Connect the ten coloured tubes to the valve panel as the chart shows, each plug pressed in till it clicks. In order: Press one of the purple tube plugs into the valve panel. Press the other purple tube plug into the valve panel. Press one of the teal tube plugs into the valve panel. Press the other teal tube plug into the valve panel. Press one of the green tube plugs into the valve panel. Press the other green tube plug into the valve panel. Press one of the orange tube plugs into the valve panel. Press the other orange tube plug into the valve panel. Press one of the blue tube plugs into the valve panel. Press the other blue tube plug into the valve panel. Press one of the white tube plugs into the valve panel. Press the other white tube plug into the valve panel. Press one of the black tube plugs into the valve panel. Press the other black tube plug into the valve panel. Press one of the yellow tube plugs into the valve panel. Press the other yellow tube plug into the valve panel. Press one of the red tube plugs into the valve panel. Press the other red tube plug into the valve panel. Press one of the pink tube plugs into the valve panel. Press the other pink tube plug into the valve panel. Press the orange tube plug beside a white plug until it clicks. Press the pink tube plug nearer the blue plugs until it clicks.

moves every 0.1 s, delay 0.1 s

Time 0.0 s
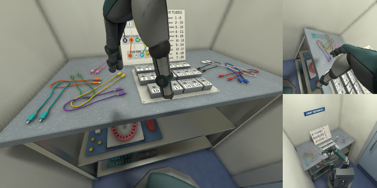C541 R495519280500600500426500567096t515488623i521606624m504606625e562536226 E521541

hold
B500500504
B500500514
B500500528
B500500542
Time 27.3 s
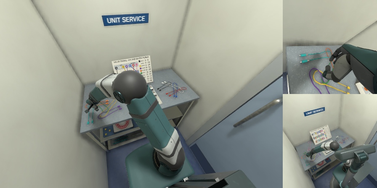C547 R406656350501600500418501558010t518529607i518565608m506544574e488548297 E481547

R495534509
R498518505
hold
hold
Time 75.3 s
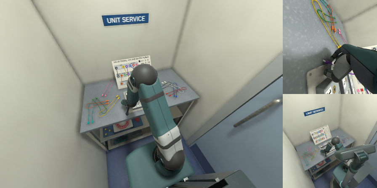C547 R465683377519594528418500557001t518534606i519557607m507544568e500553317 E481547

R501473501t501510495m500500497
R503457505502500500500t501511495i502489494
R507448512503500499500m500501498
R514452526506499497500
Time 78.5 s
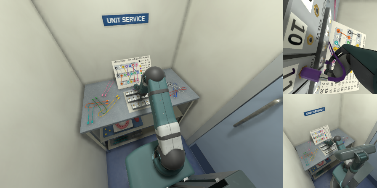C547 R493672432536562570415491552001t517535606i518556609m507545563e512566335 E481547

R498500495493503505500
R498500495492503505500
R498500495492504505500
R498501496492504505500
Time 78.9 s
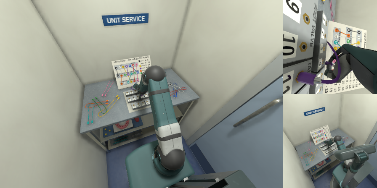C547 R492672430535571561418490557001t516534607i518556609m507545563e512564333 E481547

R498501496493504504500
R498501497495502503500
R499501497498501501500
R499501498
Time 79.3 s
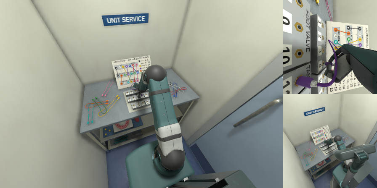C547 R492672428533578553422491562001t516534607i518556609m507545563e512563332 E481547

hold
Rt502509496i502491495
R499501499500499498500t503515492i503486491m500500501
R499501499500497497500t505522486i505480485
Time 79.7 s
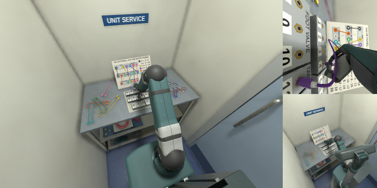C547 R491672428533578553422491562001t516534607i518556609m507545563e512562332 E481547

R499502499500498497500t505523485i505479484
R499503498m500500499
R499505498
R500507498
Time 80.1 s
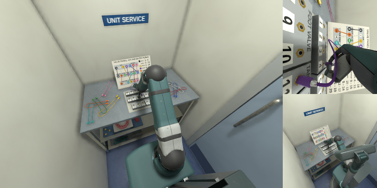C547 R491672428534577554420493560001t516534607i518556609m507544564e512563332 E481547

R500508498t505523485
R500510498
R500511498
R500512497
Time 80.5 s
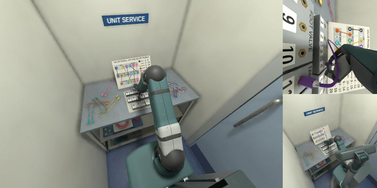C547 R491673429534577555420493560001t516535607i518556609m507544563e512563333 E481547

hold
hold
R500508498
R500507498
R500503498
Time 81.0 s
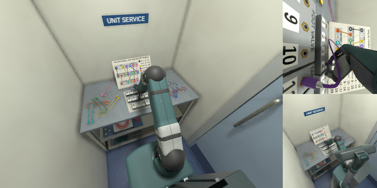C547 R491674429534577555420492560001t516535607i518556609m507544563e512564333 E481547

R500501498t505522486i505479485
Rt504513492i503488491m500500504
R500500498t502501498i500502497m500500506
Rt502494501i499509499m500497509
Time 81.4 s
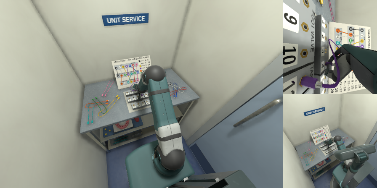C547 R491674428534577554420493560001t516535607i518556609m507544565e512564333 E481547

Rt502492502i499510499m500499509
Rt501491502i499509500m499500507
Rt500496499i499503500m499502506
R500501501t500500498
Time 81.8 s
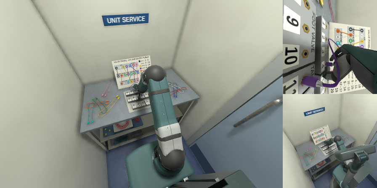C547 R491674428534577554420493560013t518527608i517567607m506543573e512563333 E481547

Ri500499500
Ri500499500
hold
hold
R495491493500499500500
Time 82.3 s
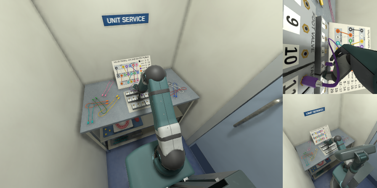C547 R491674428534577554420493560012t518528606i517566608m506543574e512563333 E481547

R491478486500498500500m500502503
R490462484500497500500m500501500
R492451487m500500498
R495442492499499500500
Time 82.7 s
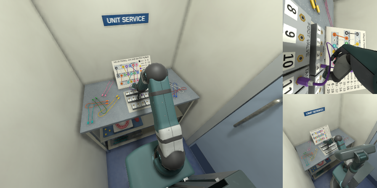C547 R489666423533577555419493558012t518528606i517566608m506544577e512557326 E481547

R495438494499499500500
R483446485499496500500
R469461472499493500500
R459479461498491500500
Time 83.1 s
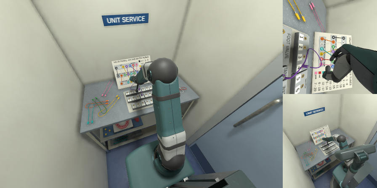C547 R484642419531577556417493555012t518528606i517566608m506544574e515545311 E481547

R454492456497490500500
R451500455497489500500
R450501454498488500500
R449501453498488500500
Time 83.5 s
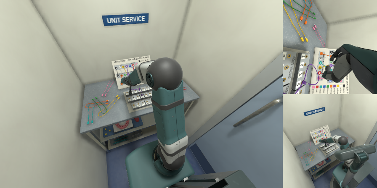C547 R467636402523579557410495543012t518528606i517566608m506544574e513539300 E481547

R448501453497487500500
R448502453497487500500
R448503453497487500500
R449509453498487500500
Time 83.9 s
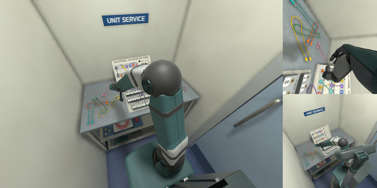C547 R446636383513580558404497526012t518528606i517566608m506544574e510538293 E481547

R450516453498487500500
R451525455497488500500
R452530457497488500500
R453534457498488500500
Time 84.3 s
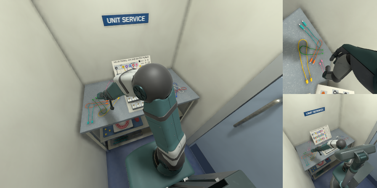C547 R427642365503582557400498509012t518528606i517566608m506544574e503539291 E481547

R454535457498489500500
R455535457498489499500
R455534457498489499500
R456534458499489500500
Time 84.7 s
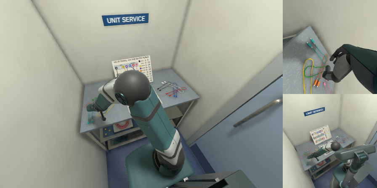C547 R408656348496584555400499493012t518528606i517566608m506544574e490545293 E481547

R458532459499490500500
R466526467499493500500
R476519476499495500500
R487510486
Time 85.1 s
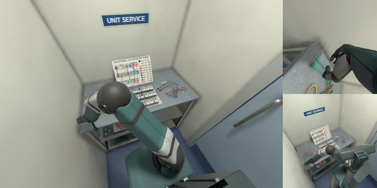C547 R392668333490584552402500480012t518528606i517566608m506544574e477554292 E481547

R495504493
hold
R499500498500500500500
hold
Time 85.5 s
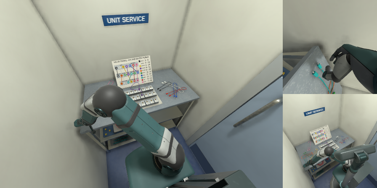C547 R389671330488585552402500478012t518528606i517566608m506544574e474556291 E481547

R500502500
R499512500
R497524500500500500500
R497530500
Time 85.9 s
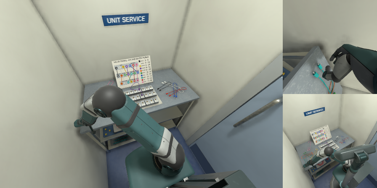C547 R388672329488585552403500478012t518528606i517566608m506544574e473557291 E481547

R498527501
R499518506500501500500
R499511513500502500500
R498505518500503500500
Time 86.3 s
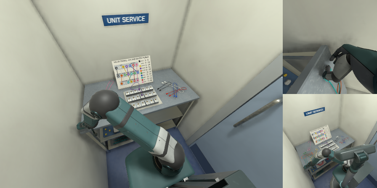C547 R387683330489585552402500478012t518528606i517566608m506544574e467564294 E481547

R498502518500503500500
R499500511
R499500504t499500501
hold
